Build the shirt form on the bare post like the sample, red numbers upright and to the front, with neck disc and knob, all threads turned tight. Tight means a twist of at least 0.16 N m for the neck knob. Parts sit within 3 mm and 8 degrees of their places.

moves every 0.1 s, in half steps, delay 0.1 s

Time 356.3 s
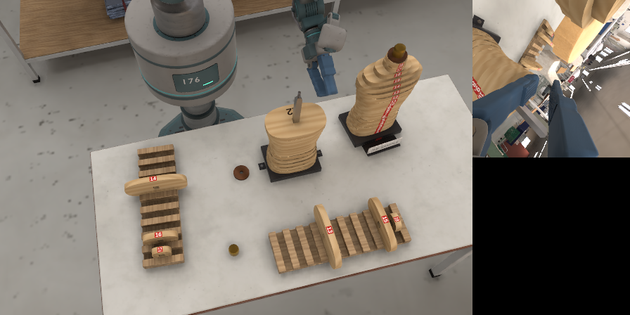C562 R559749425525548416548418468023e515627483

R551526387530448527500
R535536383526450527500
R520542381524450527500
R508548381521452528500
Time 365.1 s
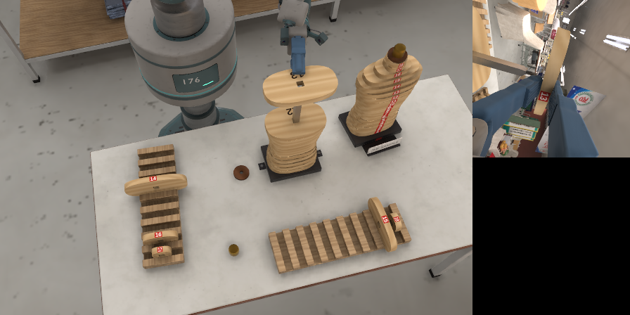C562 R529721425495500400500400500017e518627493

R499508502500498500500
R499512502
R497520503
R497526503
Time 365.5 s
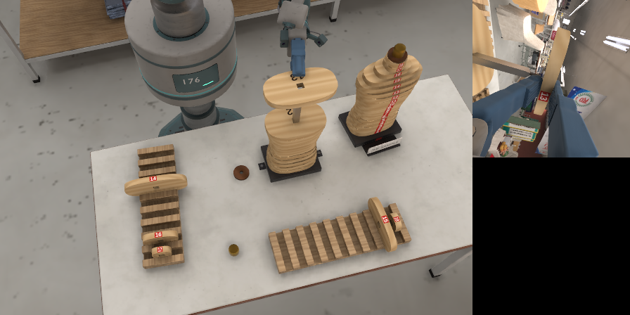C562 R529724425496500400500400500017e520630492

R497530501498498499500
R497532501
R497538501
R497546501
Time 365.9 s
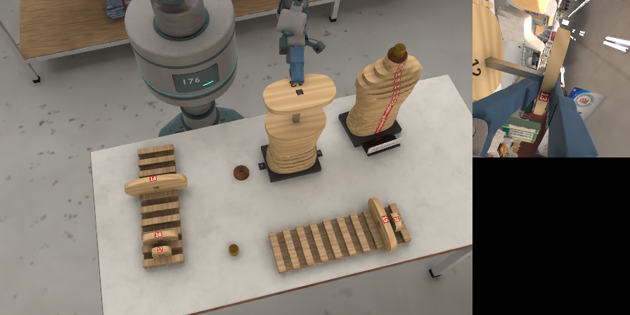C562 R529732425497500400500400500017e526638492

R497560501
R497566501
R497562501
R497548501
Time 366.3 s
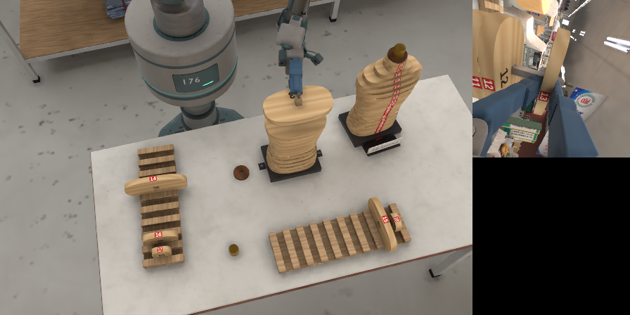C562 R530745425497499400500400501017e535651491

R497530501
R497516501
hold
hold
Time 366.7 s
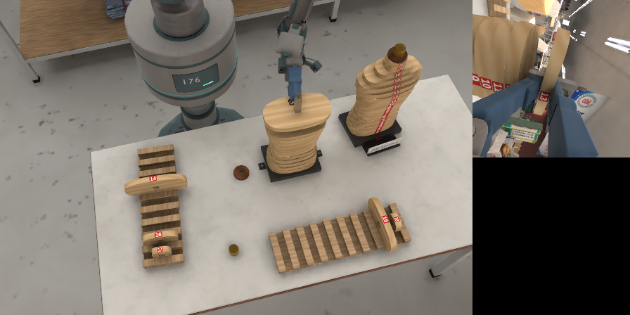C562 R529750425497500400500400500017e538656490

hold
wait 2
R497496503
R497494503
hold
